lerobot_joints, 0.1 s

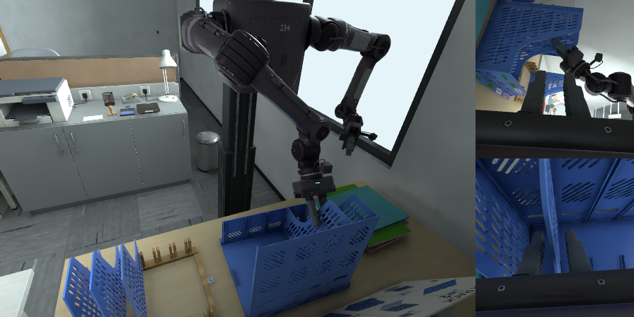R joints 88 0 -129 91 -55 -43 6, 511 2 217, 65 -4 -76, -6 -100 0, 24. L joints -10 85 -80 101 64 40 -29, 281 311 266, 69 -71 -14, 10 -10 99, 20. Torso joints 934. Base. Camera 879 -429 728, -78 34 -53, 38 92 4
{"right_j1.pos": 87.9, "right_j2.pos": -0.1, "right_j3.pos": -128.9, "right_j4.pos": 91.1, "right_j5.pos": -55.0, "right_j6.pos": -43.2, "right_j7.pos": 5.9, "right_grip.pos": 22, "left_j1.pos": -9.9, "left_j2.pos": 85.0, "left_j3.pos": -80.2, "left_j4.pos": 101.0, "left_j5.pos": 64.1, "left_j6.pos": 40.5, "left_j7.pos": -29.4, "left_grip.pos": 19, "t1.pos": 934.5, "forward.pos": 0.0, "left.pos": 0.0, "turn_left.pos": 0.0}

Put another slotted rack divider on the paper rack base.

{"right_j1.pos": 88.3, "right_j2.pos": 0.2, "right_j3.pos": -128.3, "right_j4.pos": 92.2, "right_j5.pos": -56.2, "right_j6.pos": -43.5, "right_j7.pos": 6.8, "right_grip.pos": 22, "left_j1.pos": -9.8, "left_j2.pos": 85.0, "left_j3.pos": -80.1, "left_j4.pos": 101.0, "left_j5.pos": 64.0, "left_j6.pos": 40.5, "left_j7.pos": -29.4, "left_grip.pos": 19, "t1.pos": 934.6, "forward.pos": -0.1, "left.pos": -0.1, "turn_left.pos": 0.0}
